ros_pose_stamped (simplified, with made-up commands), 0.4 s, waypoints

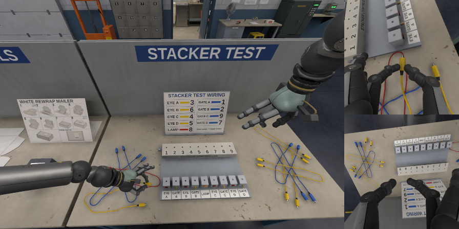R 443 -345 436, 0 0 -100, 0 100 0, 23, tips 0 -21 145, 23 103 129, 0 19 146, -23 103 129. L 364 135 71, 14 -61 -78, -94 18 -30, 7, tips 0 14 144, 23 -79 145, 0 -10 146, -23 -87 141. Base. Head 0 45. Camera 136 0 792, 70 0 -71, 0 -100 0
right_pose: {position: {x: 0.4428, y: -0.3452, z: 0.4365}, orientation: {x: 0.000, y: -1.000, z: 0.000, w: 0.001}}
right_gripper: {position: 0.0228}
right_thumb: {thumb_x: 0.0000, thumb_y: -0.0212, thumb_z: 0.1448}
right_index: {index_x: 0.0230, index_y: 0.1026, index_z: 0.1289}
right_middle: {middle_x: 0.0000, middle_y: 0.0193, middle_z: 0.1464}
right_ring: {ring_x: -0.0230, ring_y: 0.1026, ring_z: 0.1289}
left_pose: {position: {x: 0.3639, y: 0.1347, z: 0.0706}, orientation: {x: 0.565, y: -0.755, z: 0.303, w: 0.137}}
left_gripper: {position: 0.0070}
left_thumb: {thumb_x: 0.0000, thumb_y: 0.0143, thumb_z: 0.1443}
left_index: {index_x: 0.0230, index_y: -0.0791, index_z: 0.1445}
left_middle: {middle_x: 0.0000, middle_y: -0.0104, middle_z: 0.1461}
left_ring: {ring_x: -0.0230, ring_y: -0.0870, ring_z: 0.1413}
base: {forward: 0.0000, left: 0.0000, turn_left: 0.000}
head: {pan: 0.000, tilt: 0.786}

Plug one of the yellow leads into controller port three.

right_pose: {position: {x: 0.4426, y: -0.3452, z: 0.4366}, orientation: {x: 0.000, y: -1.000, z: 0.000, w: 0.001}}
right_gripper: {position: 0.0229}
right_thumb: {thumb_x: 0.0000, thumb_y: -0.0209, thumb_z: 0.1442}
right_index: {index_x: 0.0230, index_y: 0.1029, index_z: 0.1287}
right_middle: {middle_x: 0.0000, middle_y: 0.0196, middle_z: 0.1463}
right_ring: {ring_x: -0.0230, ring_y: 0.1029, ring_z: 0.1287}
left_pose: {position: {x: 0.3905, y: 0.1099, z: 0.0846}, orientation: {x: 0.459, y: -0.821, z: 0.333, w: 0.063}}
left_gripper: {position: 0.0000}
left_thumb: {thumb_x: 0.0000, thumb_y: -0.0015, thumb_z: 0.1373}
left_index: {index_x: 0.0230, index_y: -0.0775, index_z: 0.1454}
left_middle: {middle_x: 0.0000, middle_y: 0.0132, middle_z: 0.1341}
left_ring: {ring_x: -0.0230, ring_y: -0.0866, ring_z: 0.1415}
base: {forward: 0.0000, left: 0.0001, turn_left: 0.000}
